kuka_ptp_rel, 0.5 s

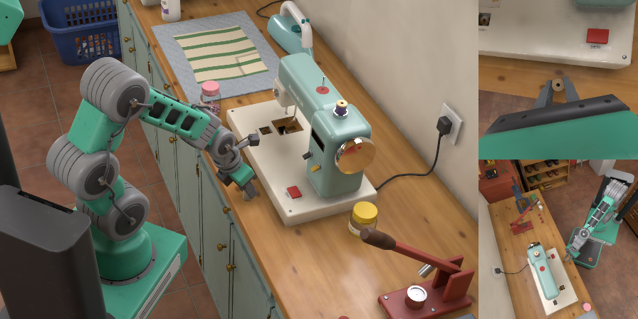R joints 19 -19 42 120 2 13 5, 439 -149 32, 38 -18 -91, -43 -90 0, 26. Torso joints 535. Camera -733 -633 1302, 68 29 -68, 42 -91 2

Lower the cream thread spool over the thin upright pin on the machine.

PTP_REL {A1 0.13, A2 -2.85, A3 -5.56, A4 -1.72, A5 0.08, A6 10.11, A7 -0.55}
GRIP(19.9)
